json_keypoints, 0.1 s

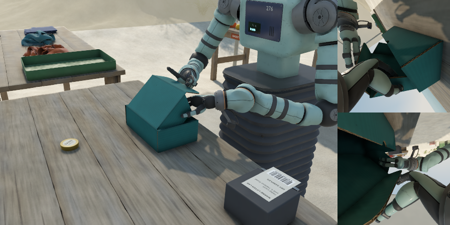R 454 12 190, 79 30 53, -20 95 -25, 81, tips 12 -11 103, 18 91 103, 3 90 105. L 508 121 108, 97 9 -23, -11 99 -8, 18, tips 13 -22 104, 17 -53 106, 3 -53 105. Base. Camera 951 876 505, -43 -80 -41, -88 47 1
{"right": {"points": [359.4, -24.7, 126.9, 464.4, -35.9, 203.0, 444.5, 59.5, 177.9], "thumb": [12.5, -10.9, 103.1], "index": [18.0, 91.1, 103.5], "middle": [3.2, 89.5, 105.2]}, "left": {"points": [391.4, 109.9, 136.1, 505.5, 139.6, 106.6, 509.7, 101.5, 109.5], "thumb": [13.3, -21.6, 104.1], "index": [17.2, -52.7, 105.6], "middle": [3.4, -52.6, 104.6]}, "base": [0.0, 0.0, 0.000]}

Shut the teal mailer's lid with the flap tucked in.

{"right": {"points": [359.9, -24.4, 126.3, 464.7, -35.6, 202.6, 445.0, 59.8, 177.4], "thumb": [13.3, -10.7, 103.7], "index": [19.0, 92.0, 102.5], "middle": [3.2, 89.7, 105.2]}, "left": {"points": [379.8, 109.3, 138.7, 493.8, 139.3, 109.0, 498.1, 100.3, 112.0], "thumb": [12.3, -22.6, 105.1], "index": [18.2, -55.7, 105.6], "middle": [3.4, -55.6, 105.6]}, "base": [0.0, -0.1, 0.000]}
